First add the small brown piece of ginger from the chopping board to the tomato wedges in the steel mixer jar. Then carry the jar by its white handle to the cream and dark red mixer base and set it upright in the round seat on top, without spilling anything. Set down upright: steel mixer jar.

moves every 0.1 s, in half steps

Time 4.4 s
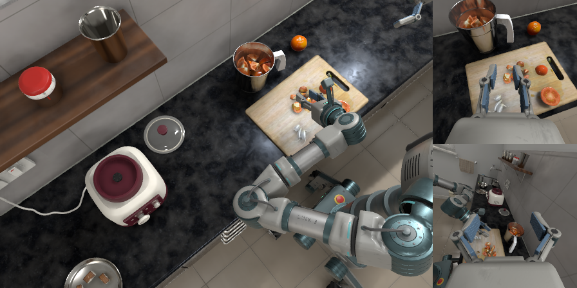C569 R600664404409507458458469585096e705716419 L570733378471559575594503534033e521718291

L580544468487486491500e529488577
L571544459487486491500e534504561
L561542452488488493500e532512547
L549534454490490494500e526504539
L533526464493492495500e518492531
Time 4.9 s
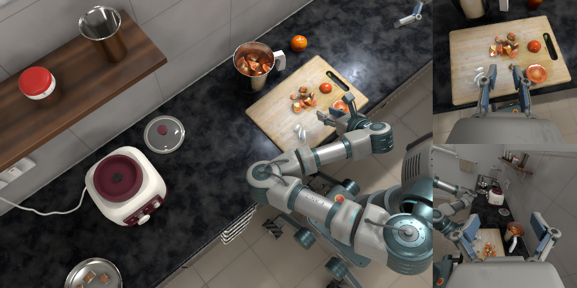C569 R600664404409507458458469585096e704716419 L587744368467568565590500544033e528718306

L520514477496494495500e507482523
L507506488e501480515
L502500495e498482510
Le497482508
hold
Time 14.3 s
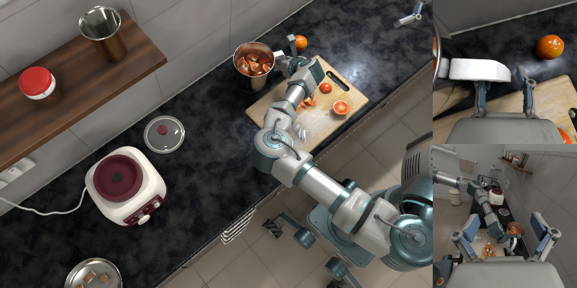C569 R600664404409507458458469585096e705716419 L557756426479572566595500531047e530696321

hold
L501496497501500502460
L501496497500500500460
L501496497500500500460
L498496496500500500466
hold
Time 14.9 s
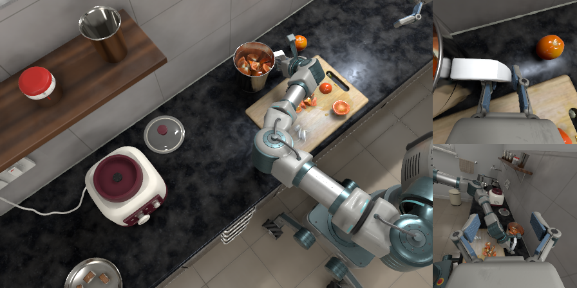C569 R600664404409507458458469585096e705716419 L557756426478572566595500531028e531695321

hold
L500490496
L497480495
L495466494
L494456492501500502500
L494452492
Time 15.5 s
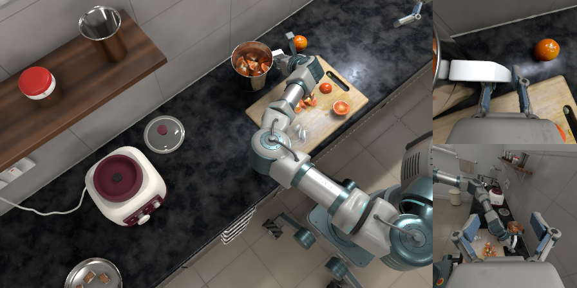C569 R600664404409507458458469585096e705716419 L556752425480572566595497531028e529693319

L494452492e496464502
L497454490e501472506
L497462490e499480503
L498476492e503488505
Le506494508
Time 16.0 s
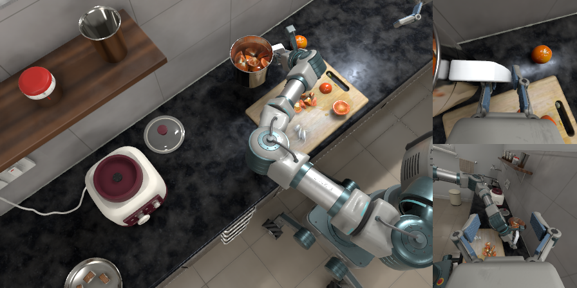C569 R600664404409507458458469585096e705716419 L554744424480572566595498531028e527688318

L498488496499500507500
hold
L502492495497500508500
hold
hold
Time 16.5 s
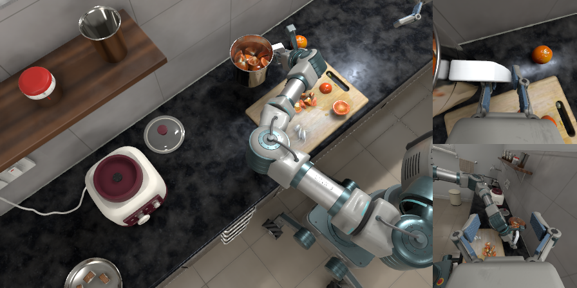C569 R600664404409507458458469585096e705716419 L554743424479572566595499531028e527688318

L493482486499498507500
L483470475499494507500
L472458465499490507500
L466452457498488505500
L456442446498486505500e473466462
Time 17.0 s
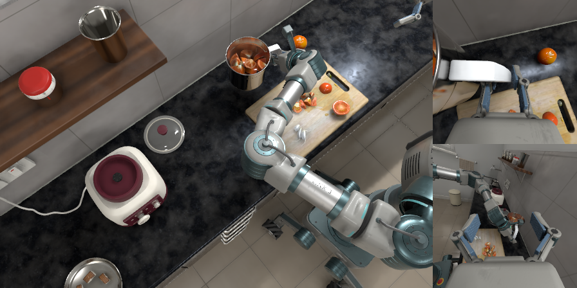C569 R600664404409507458458469585096e705716419 L549737418474572565593500538028e523684313

L450434438498484505500e472460456
L446432431497482504500e472458451
L443432430497480504500e471462445
L440440427497480504500e475466443
L438438428498480505500e478464442
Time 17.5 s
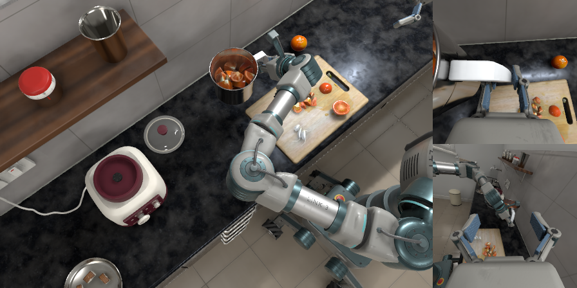C569 R600664404409507458458469585096e704716419 L533721401464571560585499553028e514675297

L436442424496478506500e480470441
L436452420495478504500e483474437
L435456421497478504500e485480436
L434462419495478504500e486486435
L431462418495476504500e490482434
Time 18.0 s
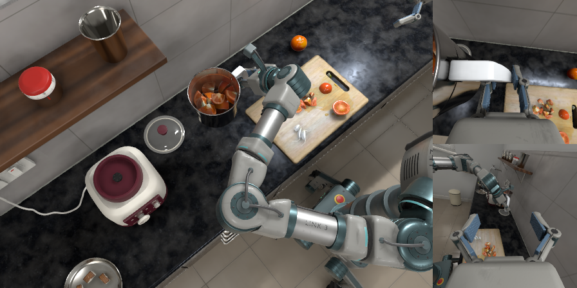C569 R600664404409507458458469585096e705716419 L517711383453571553574499567028e510669279

L432472415495476504500e492490433
L432478415496476502500e494496434
L430478416497476504500e497496435
L432486415495476504500e500500440
L430486416495476504500e502500441
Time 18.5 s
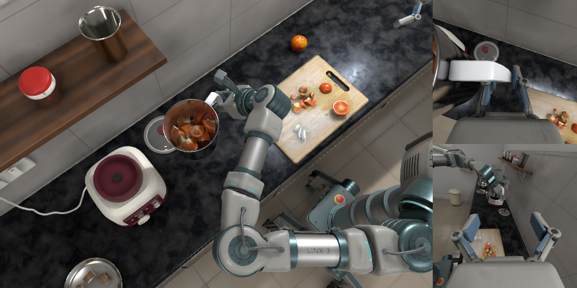C569 R600664404409507458458469585096e705716419 L496705360442571541556499583028e508669259

L430484416495476503500
L432484415495476503500
L436486420495476503500
L442488426495478503500
L451488437495480503500
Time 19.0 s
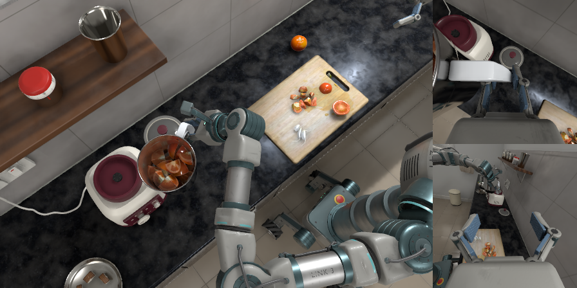C569 R600664404409508458458469585096e705716419 L477703339435571528538498593028e511671244

L461488448495484503500
L474488461495490503500
L484488472495492503500e503492492
L494490487
hold
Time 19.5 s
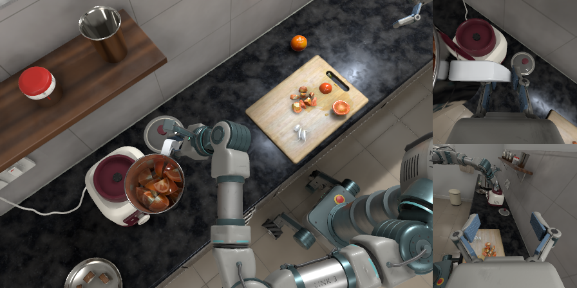C569 R600664404409508458458469585096e705716419 L469702330433571521528498596028e512671238

L506492499
L506492499492500502500
hold
L506490499493500499500
hold
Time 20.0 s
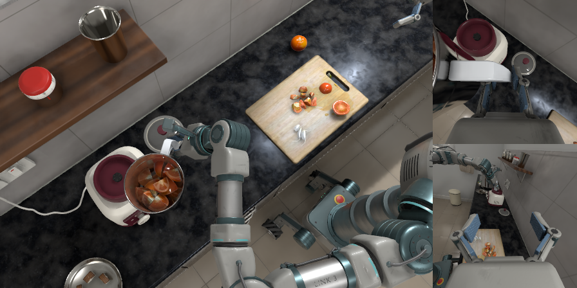C569 R600664404409508458458469585096e705716419 L469703330433572520528499596028e512671239

hold
hold
hold
L506492499492500502500
L509490500
L510490502
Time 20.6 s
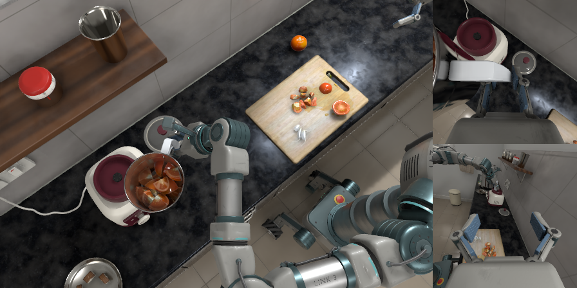C569 R600664404409508458458469585096e705716419 L470702330434572519528500596028e512671239

hold
hold
L502492499
L490492503
L476492510
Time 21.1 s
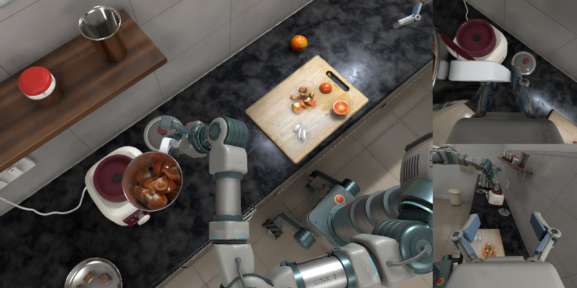C569 R600664404409508458458469585096e705716419 L468702331434572519528500596028e512671240

L460492517
L446492522
L436492524
L430492525
L427490529495500504500
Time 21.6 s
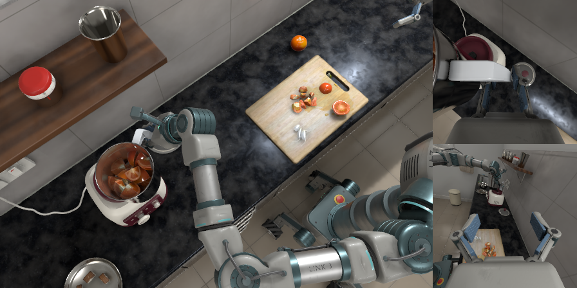C569 R600664404409508459458469585096e705716419 L450703338434573520529500596029e509671249

L429488528e493496559
L436492524e497494557
L448494521e498498555
L469504513e498506541
L487512506e499506525
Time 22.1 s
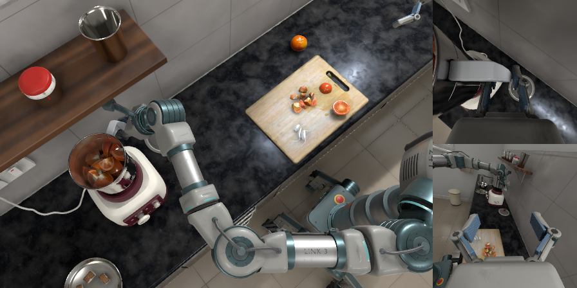C569 R599664404409508458458469585096e705716419 L435706344434573520529500596029e508671260

L500518500e502508513
L506512499e502502508
L506512499
L504506500
L508512498
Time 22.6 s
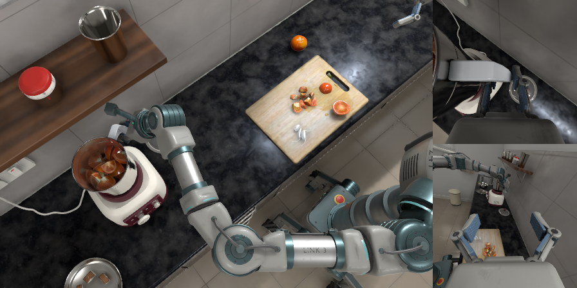C569 R600664404409508458458469585096e705716419 L435712344434572520529500596029e508673261

L506508499
L506504499
hold
hold
hold
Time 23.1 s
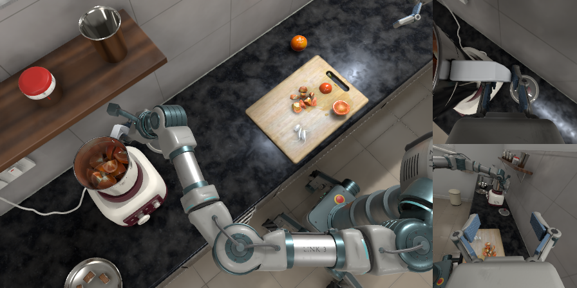C569 R600664404409508458458469585096e705716419 L435713344433572519529502596028e508674261

L505492497495500503500
hold
hold
hold
L504494498502500499519
hold
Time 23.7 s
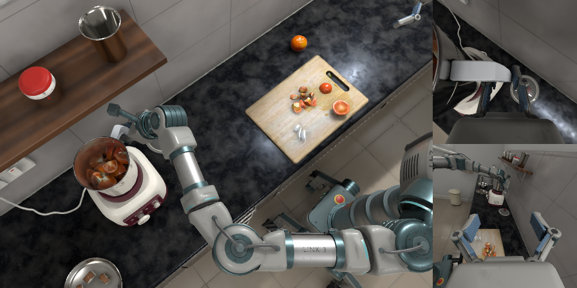C569 R600664404409508458458469585096e705716419 L435713344433572519528501596030e508674261

hold
hold
L506496499
L515486495503500501500
L526474490
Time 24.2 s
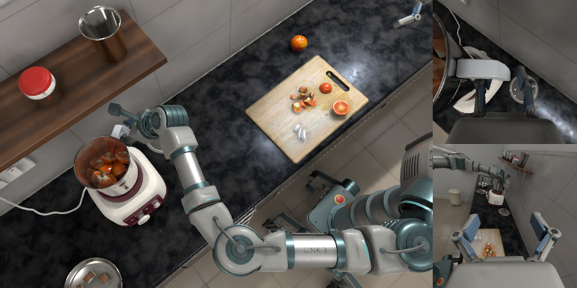C569 R600664404409507458458469585096e705716419 L436712344433572520529501596047e508674260

L538464486
L550462484
L563466483
L569474482499500498500
L568480480
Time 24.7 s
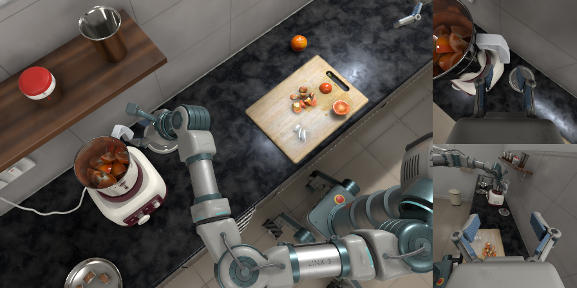C569 R600664404409507458458469585096e705716419 L450704340433571520529500596047e509671251

L560486482
L545492487
L528496493
L514496497
L505496497
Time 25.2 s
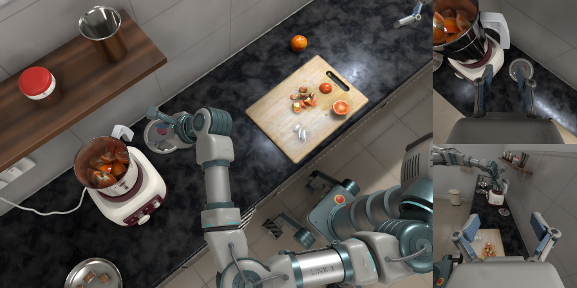C569 R600664404409507458458469585096e705716419 L460702337433571520529500596047e510671247

hold
hold
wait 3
L499498498
hold
hold
